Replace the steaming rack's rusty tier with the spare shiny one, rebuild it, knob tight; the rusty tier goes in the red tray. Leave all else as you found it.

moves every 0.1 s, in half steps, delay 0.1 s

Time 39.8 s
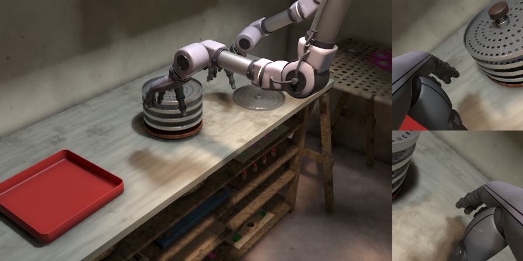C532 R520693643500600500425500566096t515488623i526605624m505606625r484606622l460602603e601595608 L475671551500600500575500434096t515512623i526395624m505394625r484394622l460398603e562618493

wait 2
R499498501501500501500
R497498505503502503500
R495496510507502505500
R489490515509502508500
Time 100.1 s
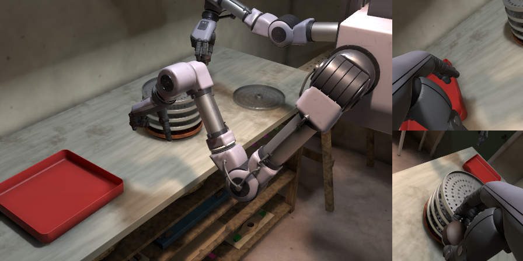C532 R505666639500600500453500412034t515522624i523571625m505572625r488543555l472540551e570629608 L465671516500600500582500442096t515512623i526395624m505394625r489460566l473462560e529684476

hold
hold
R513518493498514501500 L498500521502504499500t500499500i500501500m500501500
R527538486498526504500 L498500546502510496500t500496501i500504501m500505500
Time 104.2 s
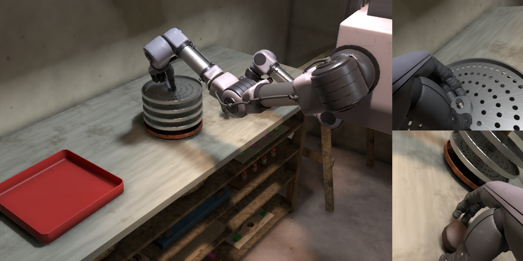C532 R534714622499600500403499477058t515510624i524583625m505584625r489540564l473538557e612691577 L474679606527596512532503405023t515475624i522437625m505437625r489460564l473462558e529651528

R502492499t500506500i500496500m500497500l500500502 L500496497r500500497l500500498
R500476497i500495500m500495500r500500501l500500501 L500480497r500500497l500500498
R494460499m500495500 L499460498t503475493i499516495m500511496r500500497l500500498
R484452502497502500500t500504500i500495500m500495500 L497448500t504474491i499517494m500513495l500500498
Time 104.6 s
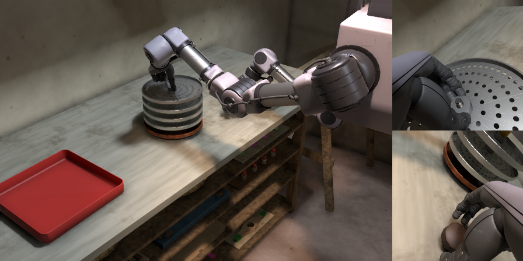C532 R535712622499600500403499477052t515514624i524580625m505581625r489540566l473538559e612691578 L474677605527595512533503406023t514474624i522437625m505436625r489460560l473462556e529651529

R474448502496502498500t500504500i500495500m500495500 L497450500t505472491r500499497l500499498
R466444500494504499500t500499500i500499500m500499500 L500462500t505475492i499516494m500512495l500499498
R458444500493504500500t500507499i500497499m500496499r500500499l500500499 L495476489t504480494i499513495m500509496l500499498
R454444501492504499500t500500501i500499500m500499500r500499500l500499500 L484488472t504477493i499515495m500510496r500499499l500499498
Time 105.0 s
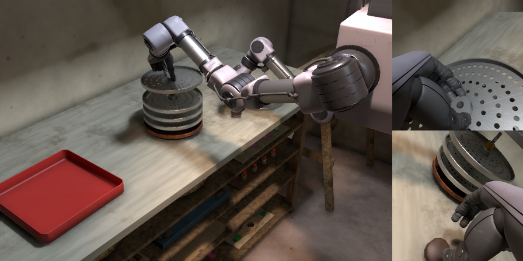C532 R530701622500600497402499479043t515517624i523575625m505575625r489540566l473538560e604687580 L474668605527596512533503406023t515475624i522437626m505437625r488459557l473461553e527647530

R448446500492504499500t500504500i500498500m500498500r500500499l500499500 L471496449t503474492i499516495m500511496r500498499
R446448500493506500500t501512498i499493499m500494499r500500498l500500498 L461498429t503471490i499517494m500512495l500499499
R446452500493506500500t500500499i500501500m500501500r500501500l500501500 L456498416
R441458501490506500500t500497500i500502500m500502500r500500501 L454500412t504471490
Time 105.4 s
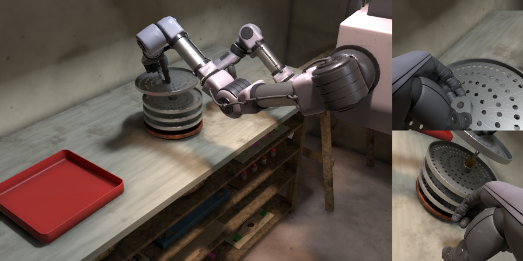C532 R519689622501600491401499483035t515522624i523573625m505573625r489540565l473537559e591679583 L468666595527596512533503406023t515475624i522437626m505437625r488458556l472460551e524651524

R437464501490506500500 L454506412
R432470502490506500500 L453516411
R431478500490506500500 L455528414
R430482502490508500500 L456534416
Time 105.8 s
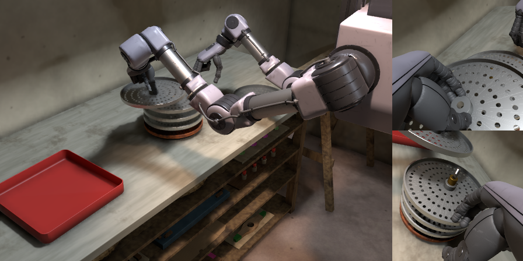C532 R505680621501599483401499487040t515520624i523574625m505575625r489540566l473538559e581669586 L459668575527596512533503406023t515475624i522437626m505437625r488457556l472460551e516657512

R430484502490508500500 L456536418
R428488503490508500500 L456538418
R429490497490508500500 L463552428
R434492491491506501500 L477572455
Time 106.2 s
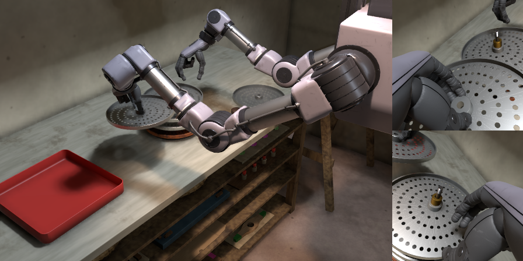C532 R489677621501597475400500493040t515520624i523574625m505575625r489540566l473538559e571656589 L449676556527596512533503405023t515475624i522437626m505437625r488457556l472460551e510661497

R446496480491506501500 L490590480
R456502470494506502500 L496600495
R468510459496504501500 L499600498
R480514455 L499592498
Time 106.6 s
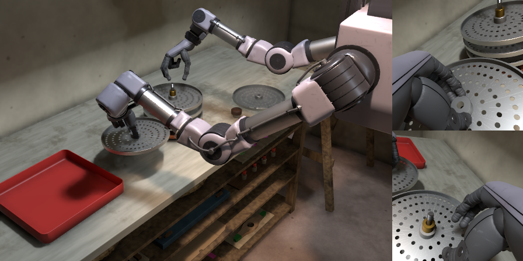C532 R477676616500595469400499497040t515520624i523574625m505575625r489540566l473538559e565646589 L446695550528595512532503405023t515475624i522437626m505437625r488457556l472460551e511666490

R488518459 L500580500
R494520465 L501556502i498518493m500511495
R500522476 L498538501
R500524490 L498532501
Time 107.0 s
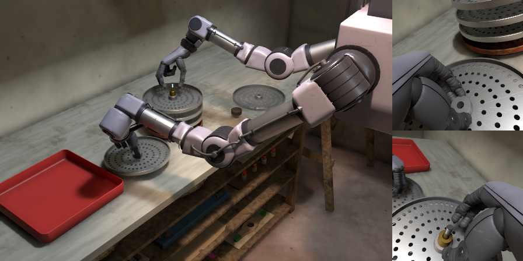C532 R474680607500595468400499498040t515520624i523574625m505575625r489540566l473538559e564649582 L446712550528595512533502405023t515475624i522437626m505437625r488457556l472460551e513668491

R499520498 L498520501
L500508500
hold
hold
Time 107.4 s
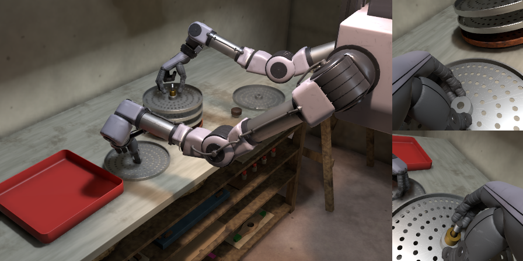C532 R474683606500595468400499498040t515520624i523574625m505575625r489540566l473538559e565650581 L446716550527596512532503405023t515476624i522438625m505438625r488457556l472460551e513668491

Rt500501500i500499500m500499500 Lt504477494i499513496m500507498
R500502500t500505500i500496500m500495500 Lt501492499i500504499m500503500
Rt500508500i499492500m500492500 Lt500501500i500499500m500499500
Rt500511500i499490500m500490500
Rt500510500i499489500m500489500 Li500499500m500498500
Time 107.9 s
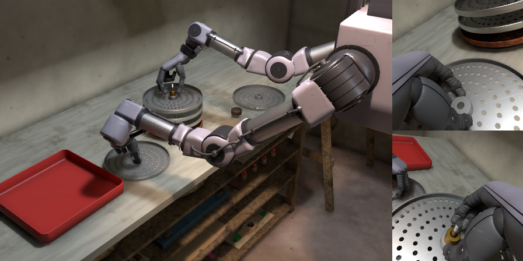C532 R474684606500595468400499498029t515525624i522569625m505569625r489540566l473538559e565650581 L446716550527596512533503405026t515477625i522436625m505437624r488457556l472460551e513668491

Rt500509500i499490500m500490500 Lt500500499i500499500
Rt500504498i500499499m500499499 Lt500502500i500497500m500496501
Rt501513495i500497497m500498497r500500497l500500498 Lt500505500i501492500m500491501r500501503l500501502
Rt503523491i499492496m500494496 Lt500507500i501490500m500485501r500502506l501502505
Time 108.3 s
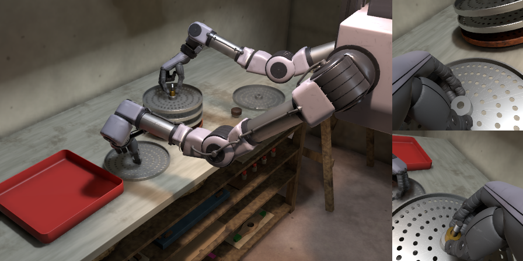C532 R474684606500595468400499498016t515530624i522562625m505560625r489540566l473538559e565650581 L446717550527596512533503405029t515479624i522434625m505436624r488457556l472460551e513668491

Rt503524491i499490497m500492496r500500497l500500497 Lt500509500i501489500m500480501r500503507l501502506
Rt503524491i499488496m500491496r500500497 Lt500508500m500482501r500501506l500501505
Ri499487496m500491496r500500497l500500498 Lt500506500m500486501r500500504l500500504
Rl500500498 L502500499m500491501r500500503l500500502
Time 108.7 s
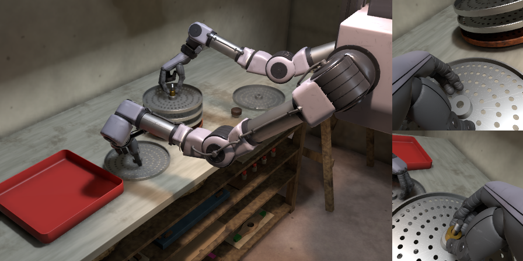C532 R474684606500595468400499498013t514533623i522562624m505559623r489540562l473538556e565651581 L446717550527596512533503405052t515487624i523422626m505418624r489460564l473462557e513668491

Rt504524491m500491496r500501497l500500498 L502486499m500495501
R497496500l500501498 L501470502t500497500m500502501l500500501
R497476500 L501456512t500496500
R497454500m500491496r500501498l500501498 L505448524m500505500
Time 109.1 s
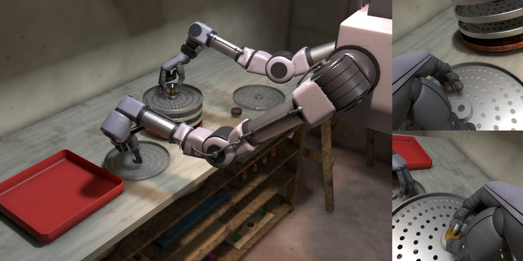C532 R474683606500595468400500498013t514533623i522562625m505559623r488541558l473538554e565650581 L447712550527596512533503406055t515488624i523422626m505414625r489460566l473462559e514668491

R497438500 L508442531m500505500
R499432498 L510440537t500501500m500502500
R499442498r500501499l500501498 L510438542t500493499i500503499m500503499r500500499l500500499
R501458502 L512436543t500499500i500499500m500501500r500500501l500501500
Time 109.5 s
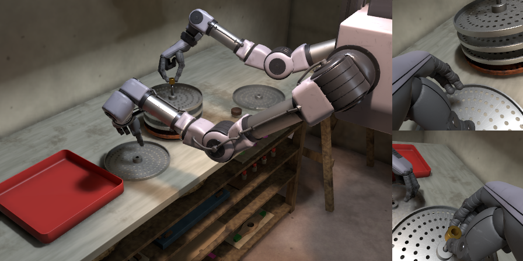C532 R474670606500595468400499498012t514533623i522562625m505559624r488542557l473539552e563647582 L448700557527596512533503406051t515486624i523422626m505419625r489460566l473462560e514666495

R520484510t503516495i499490497m500494497r500501499 L512440543t500497500i500501500m500502500r500499500
R541502520t504518494m500493497 L513442545t500503500i500498500r500500501
R564516530t503515495m500494497 L516450550t500502500
R581524540i499490497 L518456559i500499500
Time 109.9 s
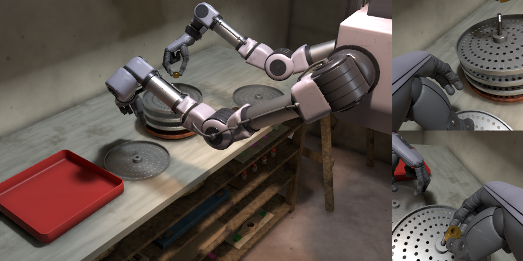C532 R480668609500595468400499498013t515533624i522563625m505559624r488543556l472540550e565649583 L451686567527596512533503406048t515484624i523422625m505421625r489460566l473463560e514661503

R587532546t503518494i499488496m500493497 L520468565
R587536546t503520492i499487495m500491496 L519478568
R590538546t503523491i499486495m500490495 L519486570
R586542544 L521492574
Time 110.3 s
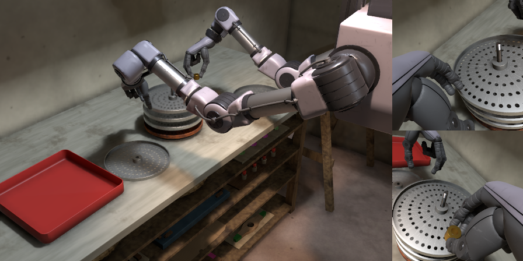C532 R498675619499595468400499498012t515533623i522562625m505559624r488543556l472540550e575662588 L454680582527595512533502405049t515485624i523421625m505421625r489460566l473463560e515654513

R573556536t503524491i499484495m500489495 L524494574
R554570527t503521493i499486496m500490496 L526496570
R531590515t502516495i499489497m500493497 L537502557
R509600506 L552510544
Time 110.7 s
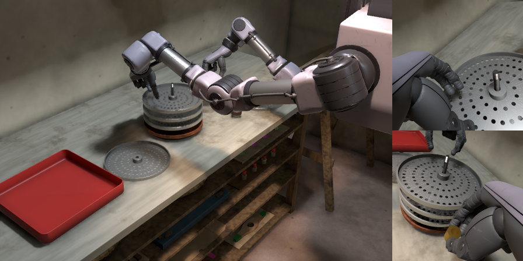C532 R513688626500595468400499498012t515533624i522562625m505558624r488543556l472540550e589673593 L460679597527595512532502405049t515485624i523421625m505421625r489460566l473463560e517645522

R500602500t503518494i499488496m500492496 L554516530
R499596498t503521492i499487495m500491495 L549518524
R499572498t503524491i499485495m500490495 L537520517
R500550500t503525490i499485494m500489494 L528522512
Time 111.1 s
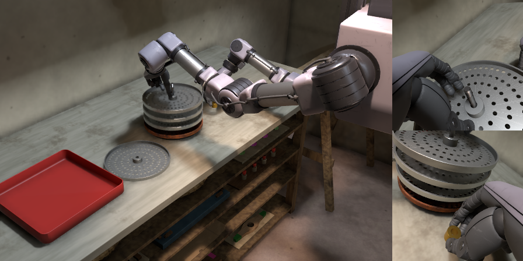C532 R513709626500595467400499498012t515533624i522562625m505558624r488543556l472540550e594678591 L471682604527596512533503406049t515485624i523421625m505421625r489460566l473463560e526650527

R500538500 L516526505
R500530500t503518494i499489496m500492496 L506522501
R497518500t503517494m500493496 L502514499
L500504500
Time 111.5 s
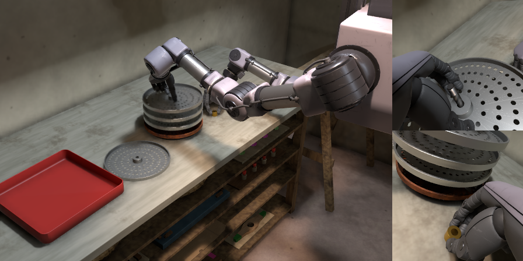C532 R513717626500595468400499498012t515533624i522562625m505558624r488543556l472540550e595679590 L474687605527596512533503405049t515485624i523421625m505421625r489460566l473463560e529653527

Rt502520493i499488496m500492496
Rt502518494i499489496m500493497
R502502499t501513496i499492497m500495497 Lt500498500i500502500m500501500
Rt500504499i500497499m500498499 L502504499t500495500i500505500m500505500
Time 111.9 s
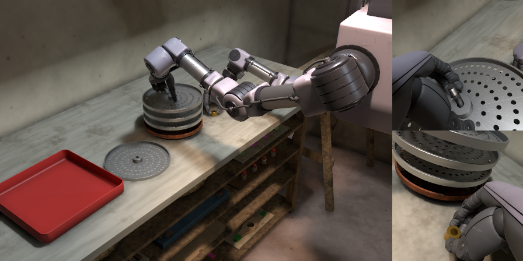C532 R513717627500595468400499498012t516533624i522562625m505558623r488543556l472540550e595679590 L474687605527596512533503406049t515485624i523421625m505421625r489460566l473463560e529653527

R502500499t500499500i500501500m500501500 L502506499t500491500i499508500m500508500
Lt500489500i499510500m500511500
Ri500501500m500501500 Lt500489500i499511500m500511500
Rt500499500i500501500m500501500 Lt500497500i499511500m500511500
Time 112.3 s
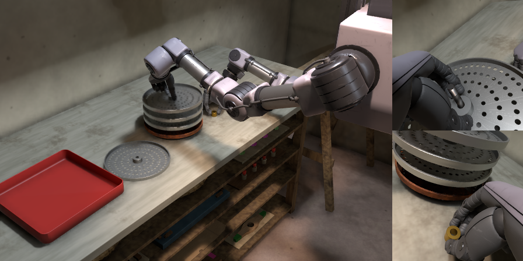C532 R513717627500595468400499498016t515530624i522564625m505559623r488543556l472540550e595679590 L473687606527596512533503406033t515477624i522431625m505428625r489460566l473463560e529654527

Rt500497500i500503500m500504500 Lt500503500i500505500m500511500
Rt500493500i501506500m500508501r500499503l500499503 Li500501500m500506500
Rt500490500i501509500m500512501r500499505l500499504 Lm500506500
Ri501508500m500511501r500499505l500499504 Lt500492499i500505499m500503499r500500499
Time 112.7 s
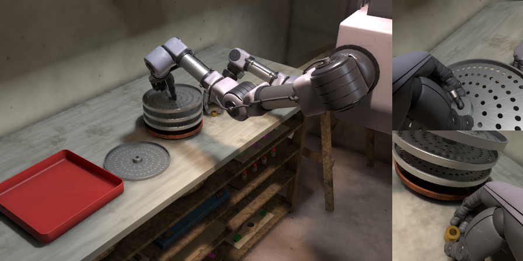C532 R513717627500595468400499498025t515526624i522568625m505565624r488542557l472539552e595679590 L473687606527596513533503405028t516479625i522436626m505435626r489460566l473463560e529653527

Rm500507501r500499506l500499505 Lt500481496i499510497m500508496r500500497l500500498
Rr500499505l500499504 Lt501471492i499515495m500513494l500500497
Rr500499504l500499504 Lt502471491i499516495m500513494r500500497
Rm500501501 Lt503471490i499517494r500500497l500500497
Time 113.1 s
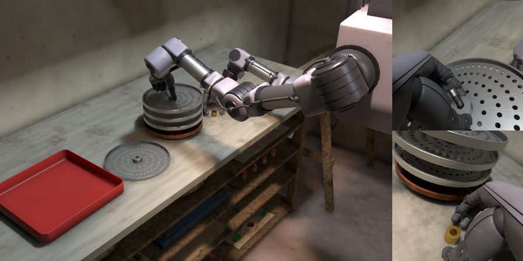C532 R513717627500595468400499498039t515520624i523574625m505573625r489541564l473538558e595679590 L474687606527596512533503405023t515476624i522438625m505438624r489460564l473463558e529654527

R500502497r500499501 Lr500500497
Rm500502500 Lr500500497l500500498
Rm500502500 Lr500500497l500500498
hold
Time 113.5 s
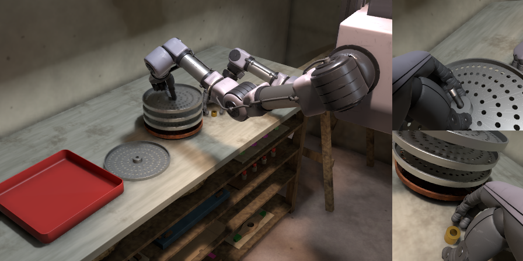C532 R513717627500595468400499498039t515520624i523575625m505573625r489540566l473538559e595679590 L474687606527596512533503405023t515475624i522438626m505438624r489460560l473463555e529654527

Rm500502501 Lr500499497l500499498
L500496497
L500478497
Rm500502501 L500454497t504472491r500499499l500499499
Rm500502501 L499434498
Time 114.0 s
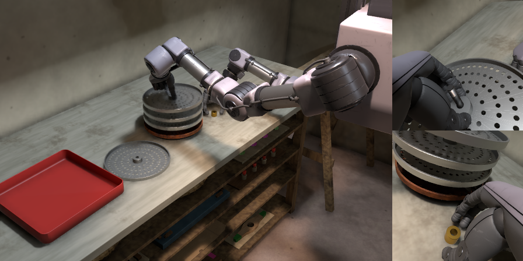C532 R513717626500595468400499498040t515520624i523575625m505574625r489540566l473538559e595679590 L474686606527595512533503406023t514475624i522437626m505437625r488459557l473462553e529653527

R502498499 L499432498
R502490499 L499436498i498518493m500512495r500499499l500499499
R499476498 L499450498
R497462500m500499499 L499462498
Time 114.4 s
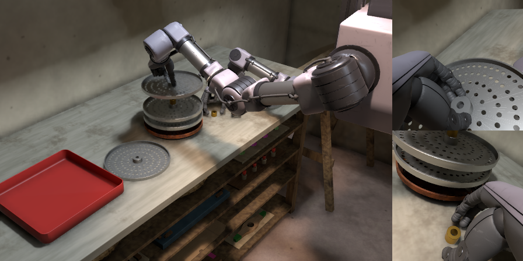C532 R513716626500595468400499498040t515520624i523575625m505576626r489540566l473538559e596679590 L474672605527596512533503406023t515475624i522437626m505437625r488458556l473461552e528649529

R498448501 L493476487t504479494i499514495m500508497r500499500l500499499
R501434502 L483488470
R497428500 L471496447t505476493i499516495m500509497
R490426497 L460498428t504473491i499517494m500510496
